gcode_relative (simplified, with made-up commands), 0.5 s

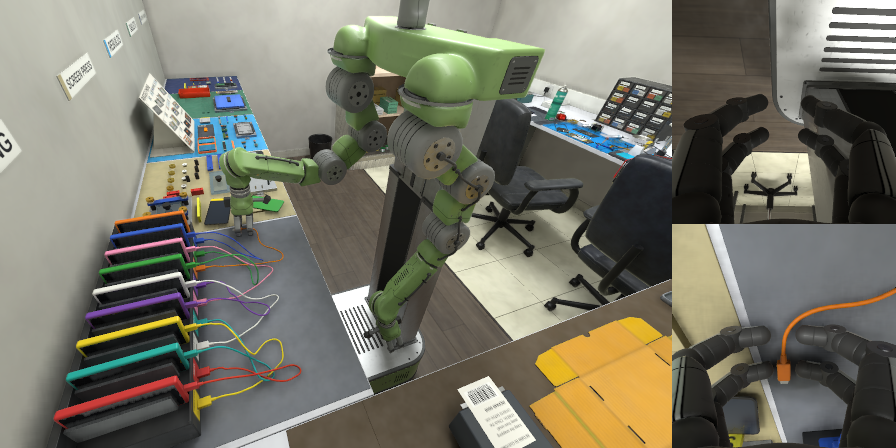R 447 -160 820, 4 -1 -100, 14 99 0, 20, tips 19 -18 130, 18 18 130, -18 18 131, -18 -18 131. L 18 198 463, -27 0 -96, 0 -100 0, 30, tips 18 23 147, 18 -23 147, -18 -23 147, -18 23 147. Base. Camera 457 675 1495, -29 -72 -63, -94 35 4

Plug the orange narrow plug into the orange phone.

T1 G91 G1 X0.1 Y0.0 Z-0.8 A0.0 B0.0 C0.0 S10.7
T1 M100 (thumb) 0.0 4.0 0.9
T1 M100 (index) 0.0 -5.9 -0.4
T1 M100 (middle) 0.0 -5.7 -0.1
T1 M100 (ring) 0.0 4.9 -0.1
T2 G91 G1 X0.0 Y0.0 Z0.0 A0.0 B0.0 C0.0 S30.3
